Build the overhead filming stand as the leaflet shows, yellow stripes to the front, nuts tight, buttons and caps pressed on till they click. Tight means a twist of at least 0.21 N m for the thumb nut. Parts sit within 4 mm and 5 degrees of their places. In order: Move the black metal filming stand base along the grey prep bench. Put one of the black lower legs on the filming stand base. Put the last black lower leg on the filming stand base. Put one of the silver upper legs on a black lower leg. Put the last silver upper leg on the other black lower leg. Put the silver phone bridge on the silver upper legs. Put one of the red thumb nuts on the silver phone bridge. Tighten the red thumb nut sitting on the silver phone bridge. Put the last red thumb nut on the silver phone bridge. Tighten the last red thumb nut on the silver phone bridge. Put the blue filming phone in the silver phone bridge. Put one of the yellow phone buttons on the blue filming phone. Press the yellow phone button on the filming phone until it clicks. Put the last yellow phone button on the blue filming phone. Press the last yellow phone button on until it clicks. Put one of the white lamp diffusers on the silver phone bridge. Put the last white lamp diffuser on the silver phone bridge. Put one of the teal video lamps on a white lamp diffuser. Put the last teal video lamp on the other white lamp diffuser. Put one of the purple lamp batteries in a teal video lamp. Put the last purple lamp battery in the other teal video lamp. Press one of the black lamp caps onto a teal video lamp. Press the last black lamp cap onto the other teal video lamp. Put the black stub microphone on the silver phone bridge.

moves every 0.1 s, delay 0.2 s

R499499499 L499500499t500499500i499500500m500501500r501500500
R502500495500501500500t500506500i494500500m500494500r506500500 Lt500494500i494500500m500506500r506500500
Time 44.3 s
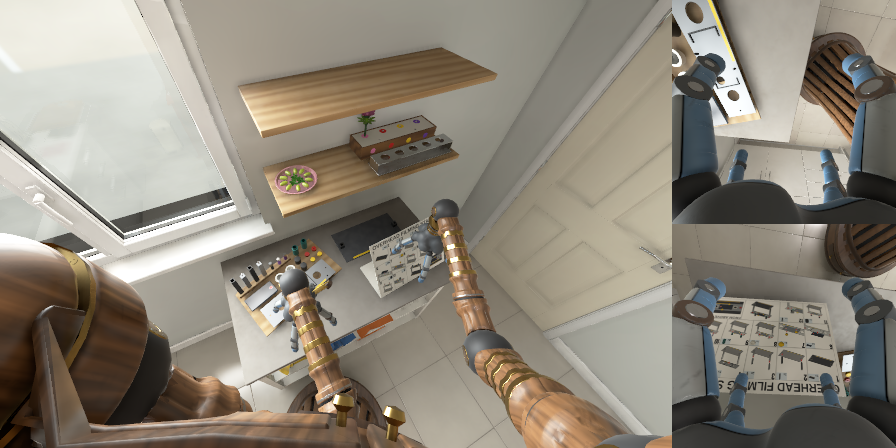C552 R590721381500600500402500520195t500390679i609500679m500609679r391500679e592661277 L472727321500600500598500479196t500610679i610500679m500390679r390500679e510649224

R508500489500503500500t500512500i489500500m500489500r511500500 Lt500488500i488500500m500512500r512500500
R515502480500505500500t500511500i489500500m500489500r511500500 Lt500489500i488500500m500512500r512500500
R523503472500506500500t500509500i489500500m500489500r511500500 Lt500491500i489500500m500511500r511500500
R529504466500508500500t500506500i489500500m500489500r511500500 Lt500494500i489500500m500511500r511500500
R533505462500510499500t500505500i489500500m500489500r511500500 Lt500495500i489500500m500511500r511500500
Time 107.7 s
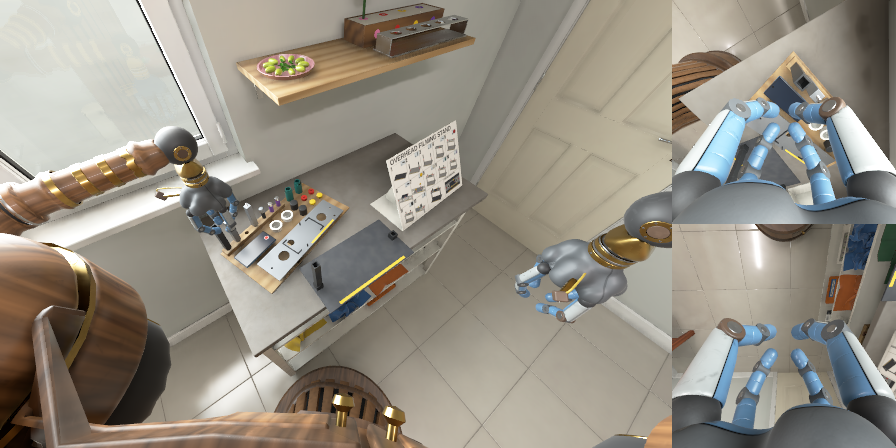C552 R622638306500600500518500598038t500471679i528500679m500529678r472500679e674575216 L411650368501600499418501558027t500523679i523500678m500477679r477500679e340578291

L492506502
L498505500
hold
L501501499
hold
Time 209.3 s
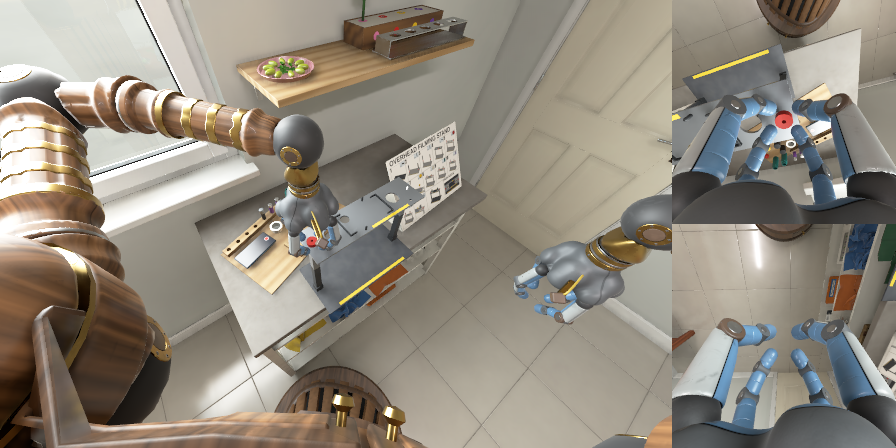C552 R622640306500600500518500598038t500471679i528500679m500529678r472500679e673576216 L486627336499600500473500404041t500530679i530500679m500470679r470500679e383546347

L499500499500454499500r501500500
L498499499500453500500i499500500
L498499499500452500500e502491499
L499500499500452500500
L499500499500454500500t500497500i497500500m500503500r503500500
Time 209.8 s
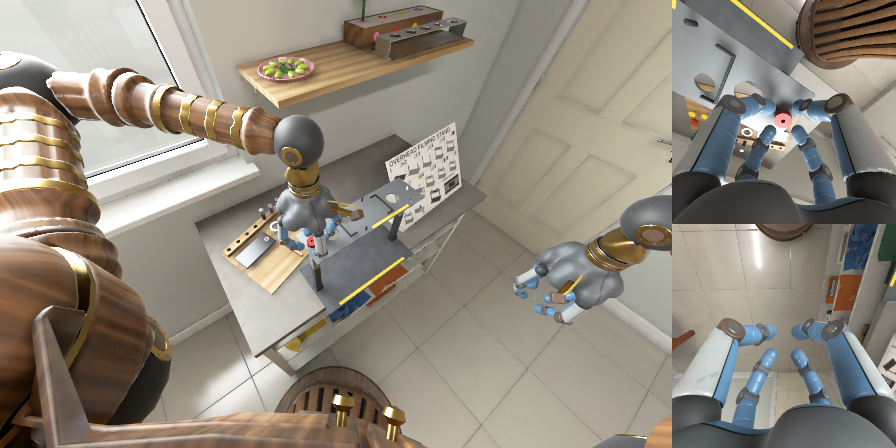C552 R622640306500600500518500598038t500471679i528500679m500529678r472500679e673577216 L486627336499600500551500414041t500530679i530500679m500470679r470500679e384543347

L499500499501465500500t500495500i495500500m500505500r506500500e501492499
L498500499501479499500t500495500i495500500m500505500
L499500499500491499500t500495500i495500500m500506500r506500500
Lt500495500i495500500m500506500r505500500
L499500499500500500500t500497499i496500498m500504498r504500498
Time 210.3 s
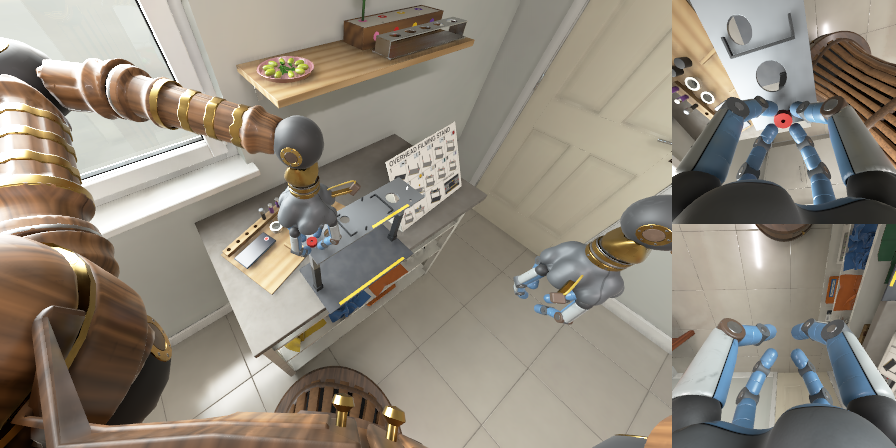C552 R622640306500600500518500598038t500471679i528500679m500529678r472500679e673576216 L486627336500600500592500461032t500525679i525500679m500474679r475500679e384538346

Lt500491495i486500493m500514493r515500492
Lt500490495i485500492m500514492r515500492
L499499499500501500500t500490495i484500492m500515492r516500492
L498500499500507500500t500488493i480500489m500519489r520500489
L498502499500515500500
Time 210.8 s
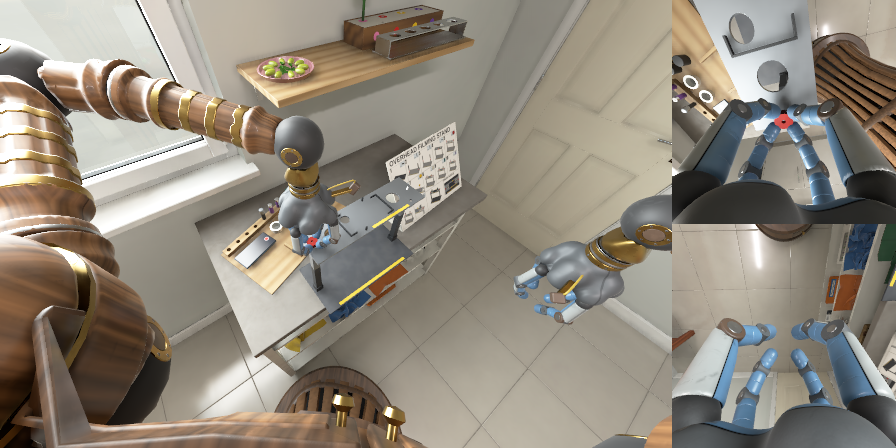C552 R622640306500600500518500598038t500471679i528500679m500529678r472500679e673576215 L486627336500600500592500462021t500520678i521500678m500479678r480500678e384538346

L499502499500529500500t500489494i481500490m500518490r519500490
L499502499500542500500r519500489e499507502
L498501500500548500500
L498501500500549500500
L499501499500548500500e499509502
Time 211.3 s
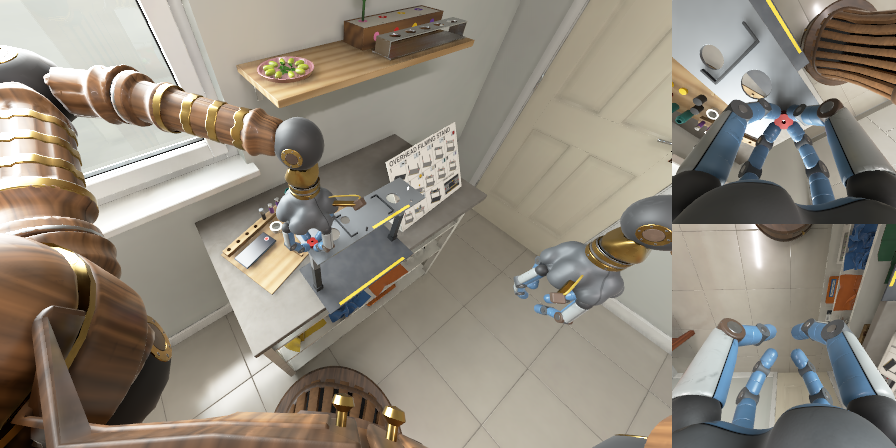C552 R622640306500600500518500598038t500471679i528500679m500529678r472500679e673577216 L486628337500600500554500416020t500520677i520500678m500480677r480501678e384541347

L499501499500547500500
L498501500500547500500
L498501500500547500500e500507501
L499501499500546500500
L499502499501546500500m501517491r518499490
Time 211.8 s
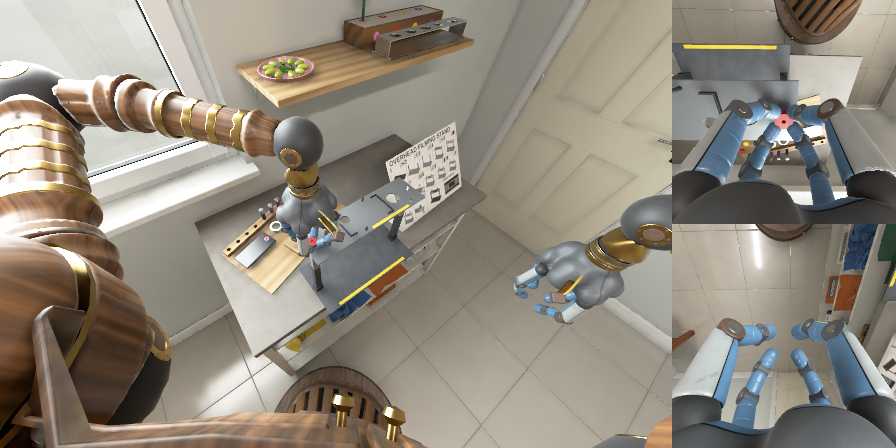C552 R622640306500600500518500598038t500471679i528500679m500529678r472500679e673576216 L486628337500600500468500405020t500520677i520500678m500480677r481501678e383546347

L499502499500547500500e500509502
L498501499500547500500
L499501499500546500500
L499501500500546500500e500506501
L498501500501547500500
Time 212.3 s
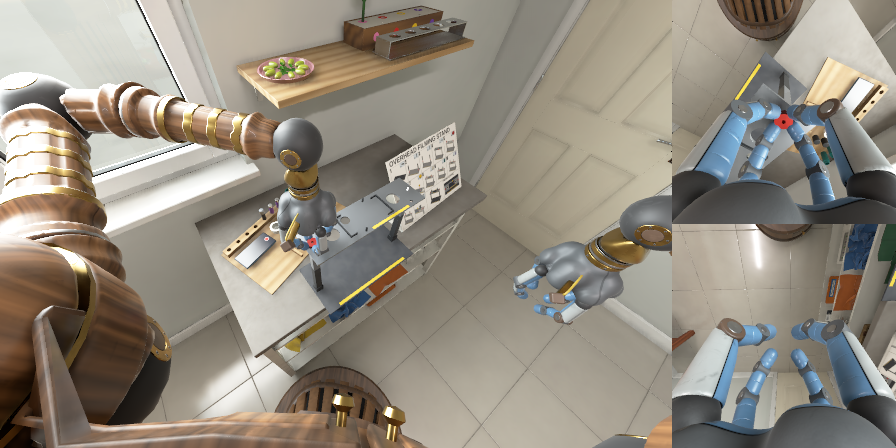C552 R622640306500600500518500598038t500471679i528500679m500529678r472500679e673577216 L486628336500600500410500456020t500520677i520500678m500480678r481500678e383549347

L498501499501547500500
L498501499500547500500e501507501
L499501500500546500500
L499502500500546500500
L499502499501547500500e500505501
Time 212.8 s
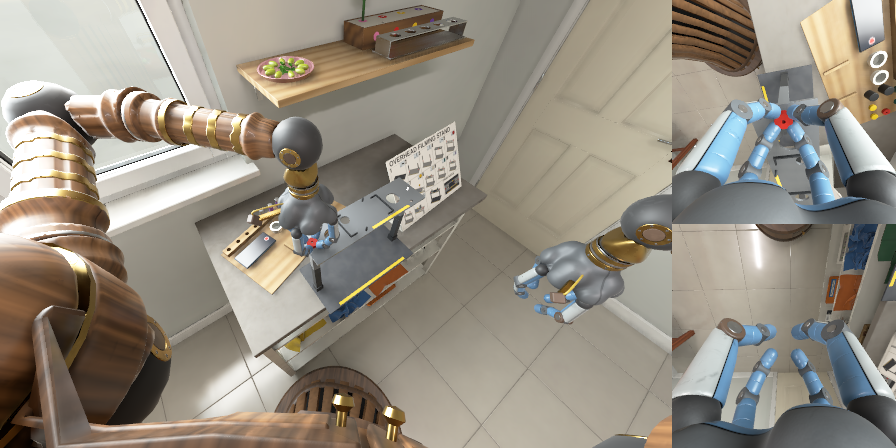C552 R622640306500600500518500598038t500471679i528500679m500529678r472500679e673577216 L486628337500600500413501549020t500520677i520500678m500480678r481500678e382553348

L498501499501547500500
L498501499500547500500
L499501500500546500500e500506501
L499501500500546500500
L498501499501547500500
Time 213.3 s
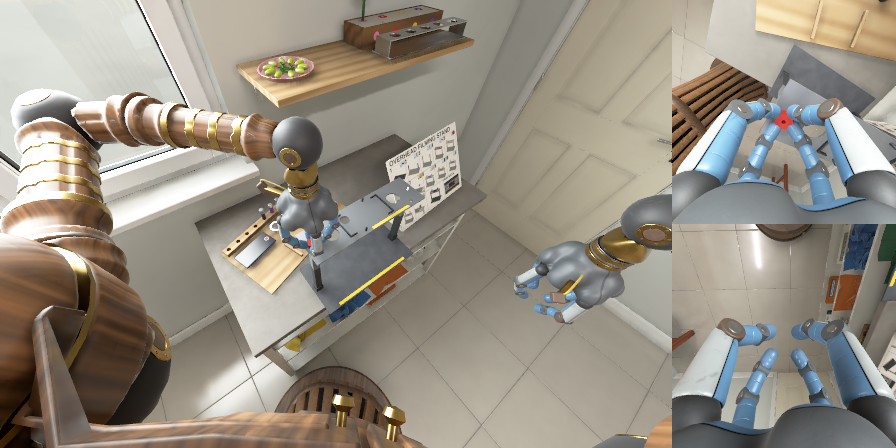C552 R622640306500600500518500598038t500471679i528500679m500529678r472500679e673576216 L486628337500600499482501598020t500520677i520500678m500480678r481500678e382556348

L498502499501547500500e501507501
L499502499500546500500t500490495m500517491r518499490
L499501499500546500500
L498501499500547500500e499504500
L498502500500547500500
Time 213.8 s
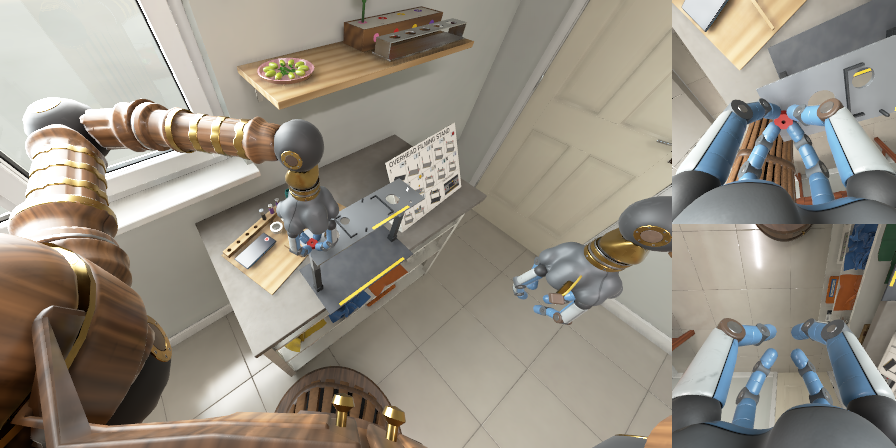C552 R622641306500600500518500598038t500471679i528500679m500529678r472500679e673577216 L486629337500600500557500582020t500520677i520500678m500480678r481500678e383559348

L498502500500547500500t500495497i490500495m500509495r510500495
L498501499500547500500t500499500i499500500m500501500r501500500e499505500
L499502499500541500500t500501500i501500500m500499500r499500500
L499502499500523500500t500502500i502500500m500499500r499500500
Lt500502500i502500500m501498500r498500500
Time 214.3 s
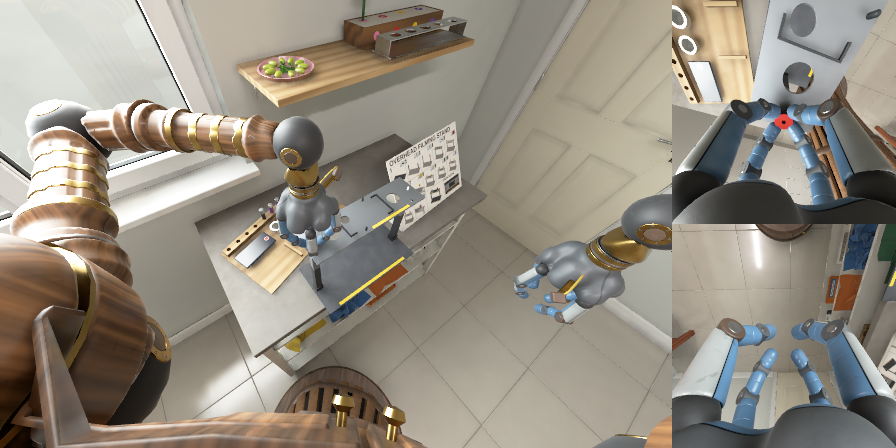C552 R622639306500600500518500598038t500471679i528500679m500529678r472500679e673576216 L486627337500600500600500502023t500521678i521500678m500478678r479500679e383560349

Lt500503500i502500500m501498500
Lt500508500i509500500m500491500r490499500
Lt500509500i512500500m500490500r487499500
Lt500508501i513500501m500492501r486499500
Lt500506501i508500501r489500500
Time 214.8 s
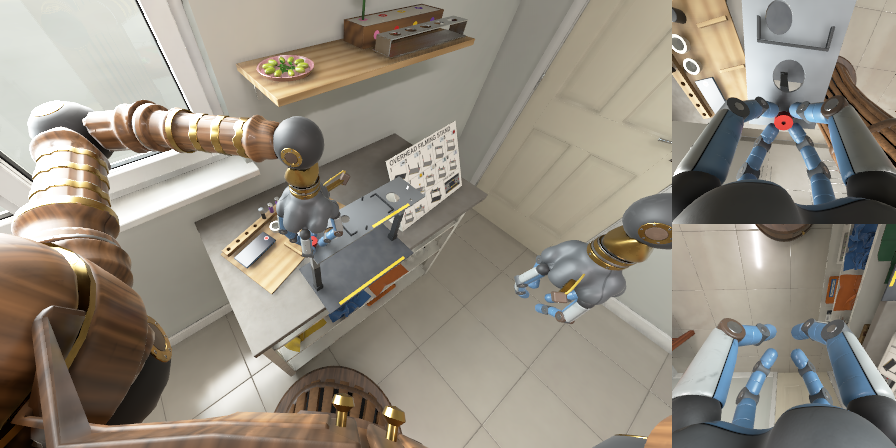C552 R622639306500600500518500598038t500471679i528500679m500529678r472500679e673576216 L486627336500600500600500496034t500527678i526500678m500473678r474500678e383561348

Lt500505502i503500501m500498501r498500501
Lt500503501i500500501r502500501
L499499499500498500500t500501501i498500501
L498497499500492500500t500499500i499500500m500502500r501500500
L498496500500483500500t500495498i494500497m500507497r505500497
